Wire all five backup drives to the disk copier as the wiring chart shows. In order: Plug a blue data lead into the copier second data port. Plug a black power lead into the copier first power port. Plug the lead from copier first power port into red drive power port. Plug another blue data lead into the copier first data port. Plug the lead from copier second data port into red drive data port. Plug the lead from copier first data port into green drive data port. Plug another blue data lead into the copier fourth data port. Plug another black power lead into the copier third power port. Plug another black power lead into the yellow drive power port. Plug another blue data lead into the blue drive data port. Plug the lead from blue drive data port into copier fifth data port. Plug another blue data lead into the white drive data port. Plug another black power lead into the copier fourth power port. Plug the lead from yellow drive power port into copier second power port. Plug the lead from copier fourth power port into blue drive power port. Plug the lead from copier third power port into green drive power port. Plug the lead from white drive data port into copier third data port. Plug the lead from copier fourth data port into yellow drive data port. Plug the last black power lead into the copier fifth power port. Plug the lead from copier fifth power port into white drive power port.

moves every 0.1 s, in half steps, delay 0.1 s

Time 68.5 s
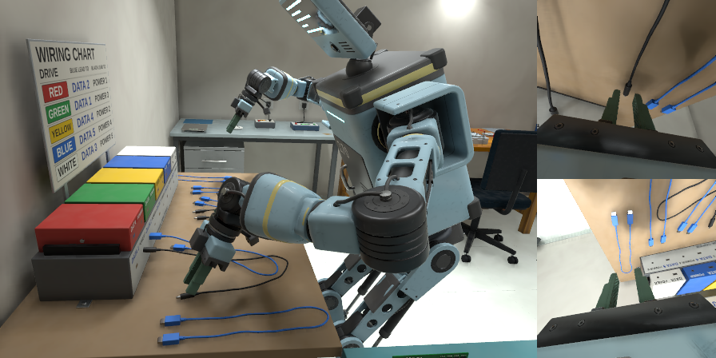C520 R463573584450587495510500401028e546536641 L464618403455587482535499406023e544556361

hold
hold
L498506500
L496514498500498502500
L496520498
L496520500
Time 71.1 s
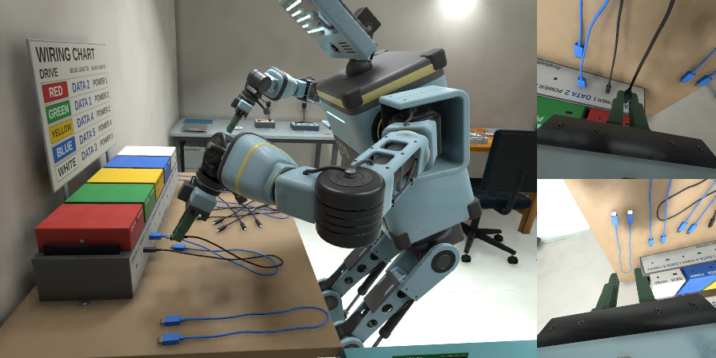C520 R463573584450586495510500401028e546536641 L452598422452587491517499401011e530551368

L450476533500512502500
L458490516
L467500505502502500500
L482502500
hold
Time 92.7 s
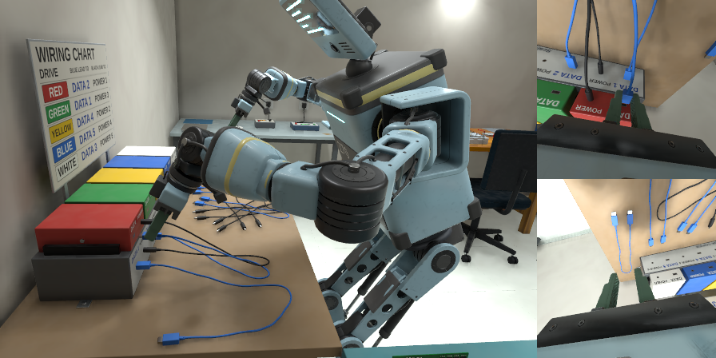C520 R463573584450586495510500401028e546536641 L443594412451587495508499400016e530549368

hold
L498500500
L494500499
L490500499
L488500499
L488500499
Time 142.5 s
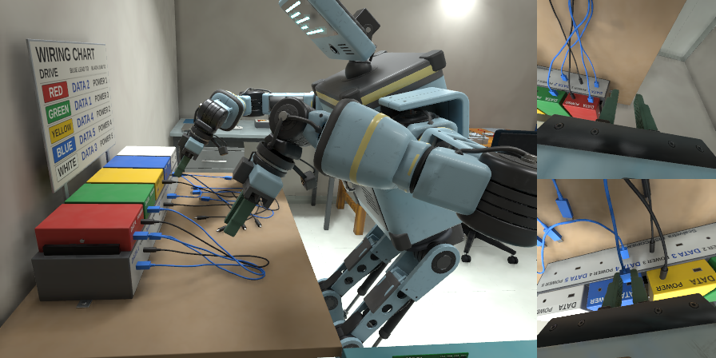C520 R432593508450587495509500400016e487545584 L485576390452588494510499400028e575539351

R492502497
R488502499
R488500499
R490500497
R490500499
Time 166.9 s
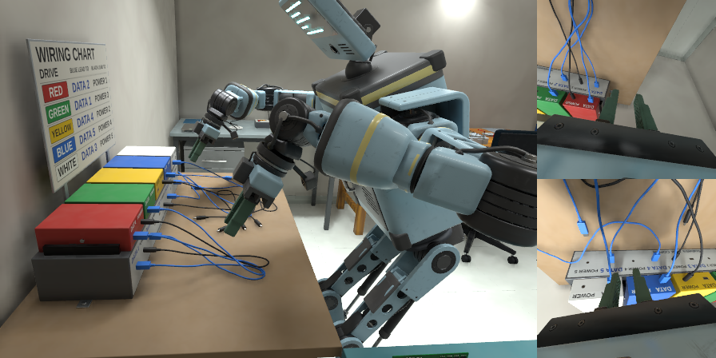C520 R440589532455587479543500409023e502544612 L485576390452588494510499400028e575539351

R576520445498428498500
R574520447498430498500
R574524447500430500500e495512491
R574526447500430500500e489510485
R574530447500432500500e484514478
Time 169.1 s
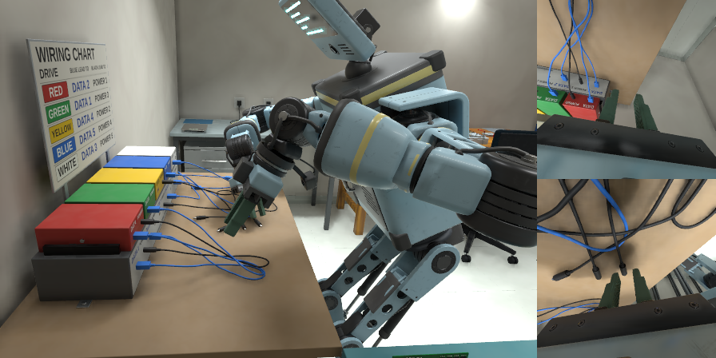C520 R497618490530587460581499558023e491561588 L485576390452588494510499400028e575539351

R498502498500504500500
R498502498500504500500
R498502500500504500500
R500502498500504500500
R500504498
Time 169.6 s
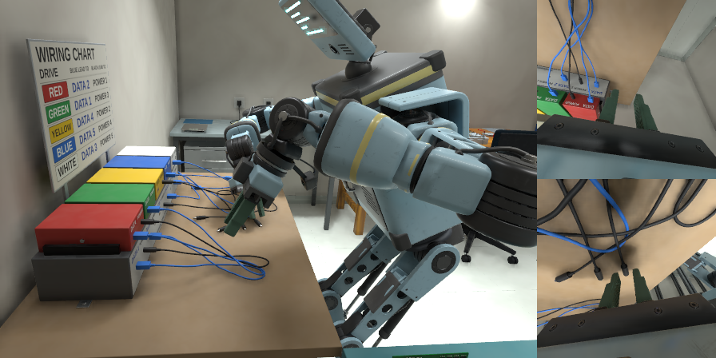C520 R496618489529586459583499555023e491562588 L485576390452588494510499400028e575539351

R498504498500502500500
R498502498500504500500
R498502498498504500500
R500504498498504500500
R500506498500504500500
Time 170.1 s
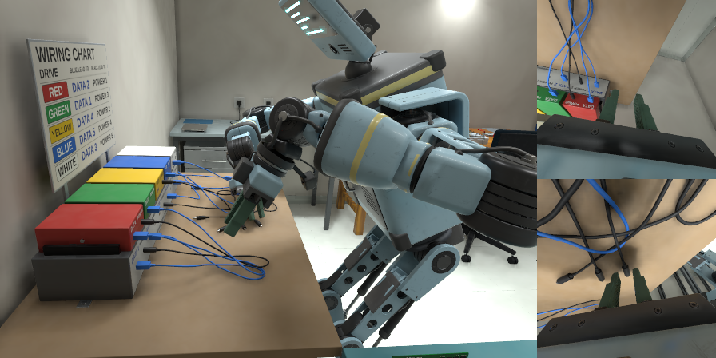C520 R496619489527586457585499553023e491562589 L485576390452588494510499400028e575539351

R500508498
R500508498
R500510498
R500510498
R500510498
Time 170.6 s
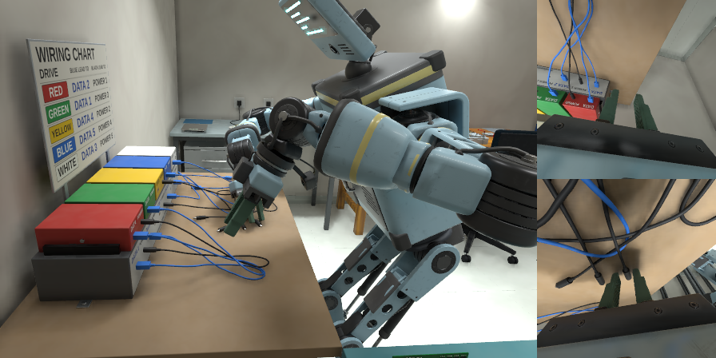C520 R496621488527586457586499552023e492564588 L485576390452588494510499400028e575539351

R500510500500502500500
R500510500
R500500500500500500500
hold
R500500500
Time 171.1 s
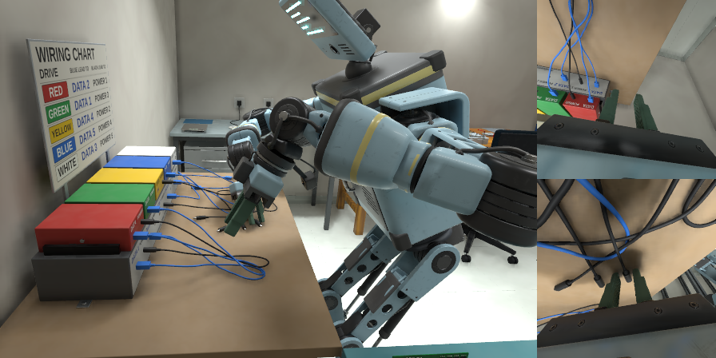C520 R496622488526586457586499551023e492565588 L485576390452588494510499400028e575539351

hold
hold
hold
R500500500500500500477
hold
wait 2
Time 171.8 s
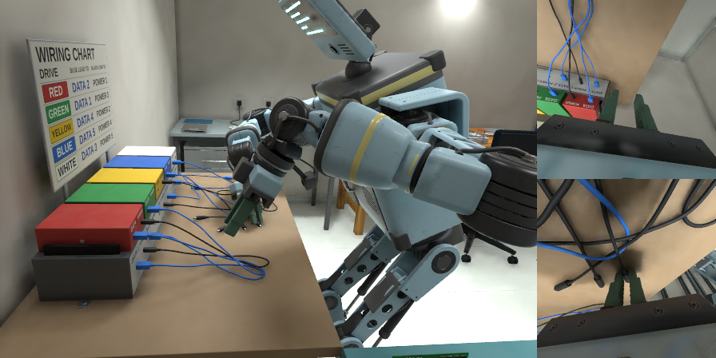C520 R496622488527586457586499551011e492565588 L485576390452588494510499400028e575539351

R498498502
R495482510
R488462519
R481444530500504500500
R472434537500512500500
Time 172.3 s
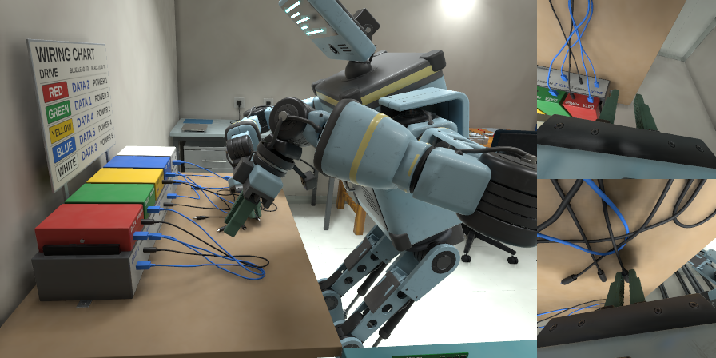C520 R494617491526586457586499551010e492562590 L485576390452588494510499400028e575539351

R454442540502534500500
R436454540502560500500e519464554
R426464541500574500500e523468553
R422466540500580500500e522474544
R420466540500582500500e517478532
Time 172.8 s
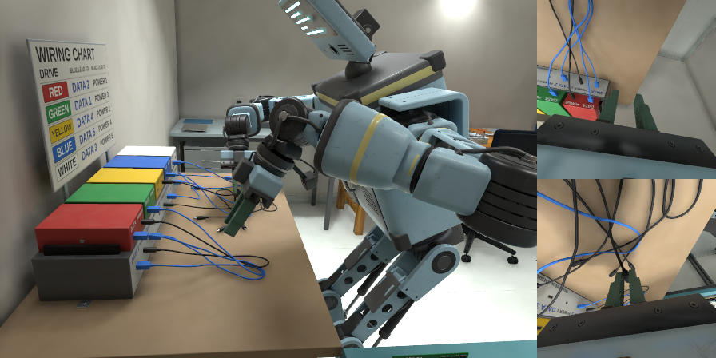C520 R478603502504587450600499506010e496553603 L485576390452588494510499400028e575539351

R420468540500582500500e512480521
R422468540500580500500e505480511
R422468540502582500500
R421468542502582500500
R422468540500582500500
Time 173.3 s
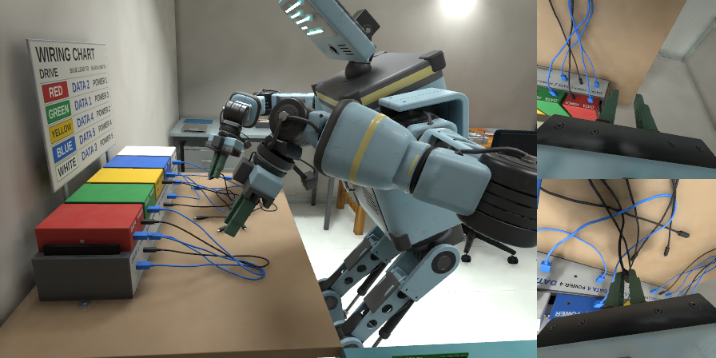C520 R457594513468587462576500435010e499548608 L485576390452588494510499400028e575539351

R419482542500582500500
R424502541500578500500e479492468
R438538532500564500500
R456570522500546500500
R471586513500526500500
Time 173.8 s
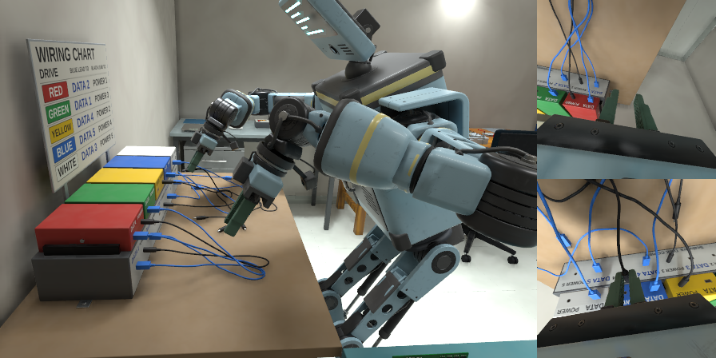C520 R438596523452587491518500402010e494547601 L485576390452588494510499400028e575539351

R477580506500512500500
R474554499
R470528495
R480510498500500500500
hold
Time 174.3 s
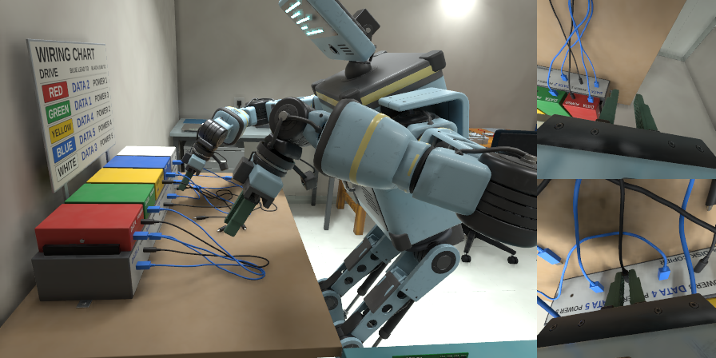C520 R430611524451587496509500400010e493555596 L485576390452588494510499400028e575539351

hold
hold
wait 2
R498500500500500502500
R498500500500500504500
R498500500500500504500
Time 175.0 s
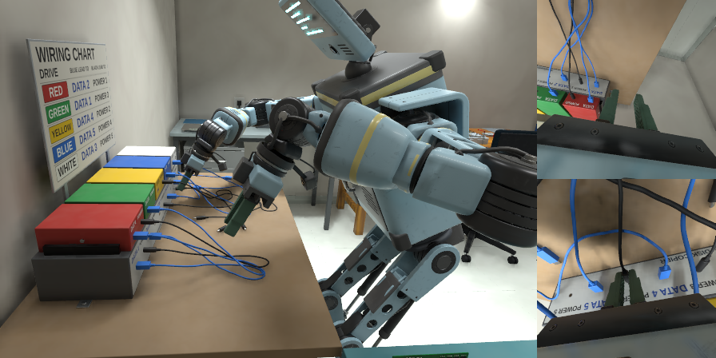C520 R430611524451587496509500400010e493556596 L485576390452588494510499400028e575539351

R500500500500500504500
R500500498500500504500
R498500498500500504500
Re498494498
R496500500500500502500
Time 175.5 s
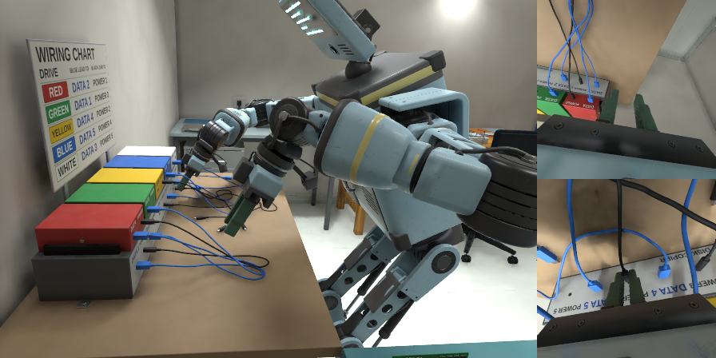C520 R429611524447585495509500400010e493556596 L485576390452588494510499400028e575539351

R492500499
R490502499500500502500
R488500499
R488498499
R486498499
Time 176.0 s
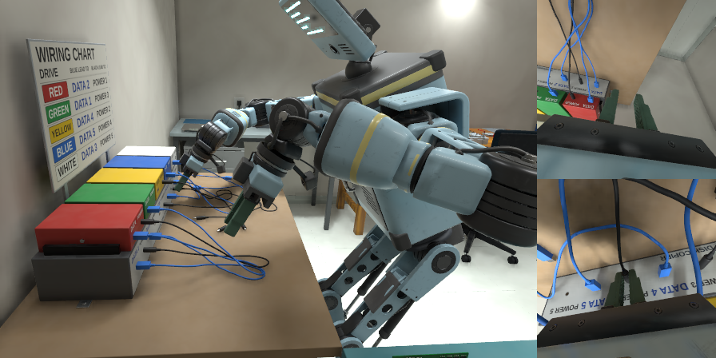C520 R428611524446584495509500400010e492556595 L485576390452588494510499400028e575539351

R482498500
R480498500
R476498500
R474498499
R470500499
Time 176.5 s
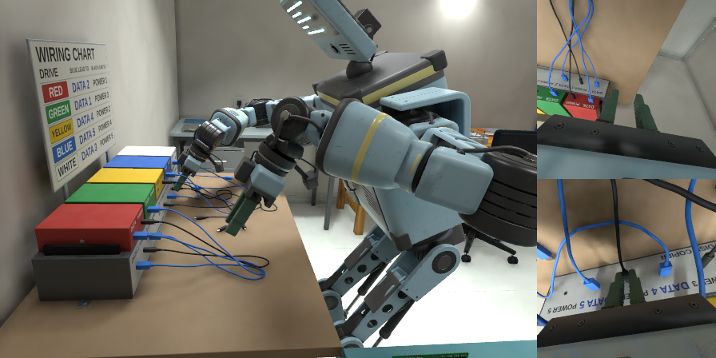C520 R427611524448585495509500400010e492556594 L486576390452587494510499400028e575539351

hold
R498502500500500500500
R496500500500500504500
hold
hold
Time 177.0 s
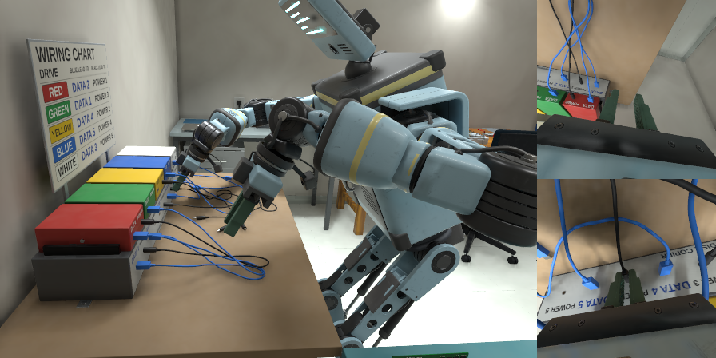C520 R426612523448585496509500400010e492556594 L485576390452588494510499400028e575539351

hold
hold
R496498500
R500498500500500504500
R504498500
hold
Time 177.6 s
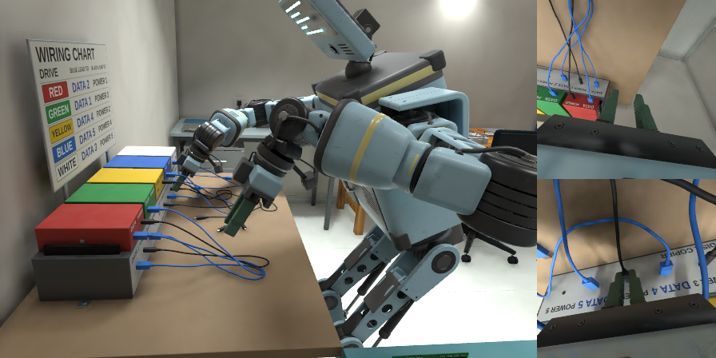C520 R426612523446584496509501400010e492556594 L485576390452588494510499400028e575539351

hold
hold
R502498500
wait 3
R502500500500500500513
hold
hold
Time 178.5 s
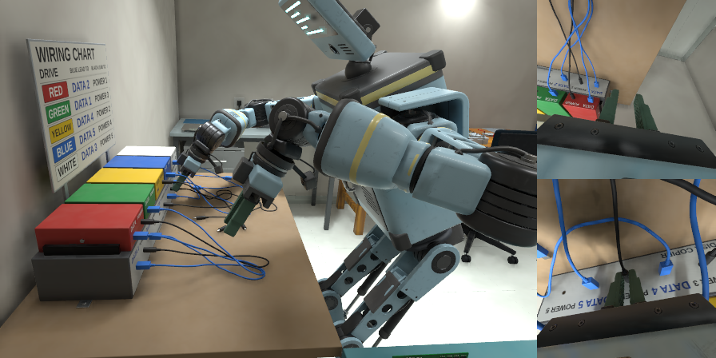C520 R426612523446584495509500400017e492556594 L485576390452588494510499400028e575539351

hold
R504494502
R518478504
R530454501
R533430495500496500500
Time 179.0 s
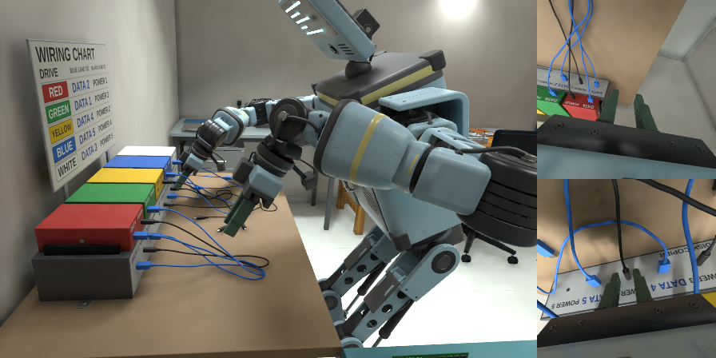C520 R429608524446584495509501400023e493555595 L485576390452588494510499400028e575539351

R536416485500490498500
R545418472500482498500e497456506
R557434455500474498500
R566468446500468496500
R572498439500464496500
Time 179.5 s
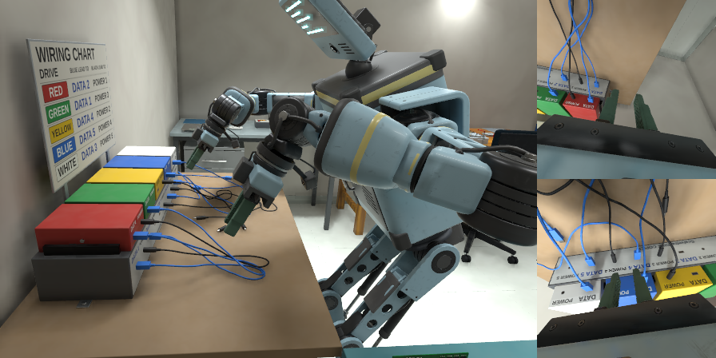C520 R441589516448585487525500403023e493546598 L485576390452588494510499400028e575539351

R577514435500464496500
R577522435500464496500e490508479
R577526437500462498500
R577528437500462498500
R576534439502464496500
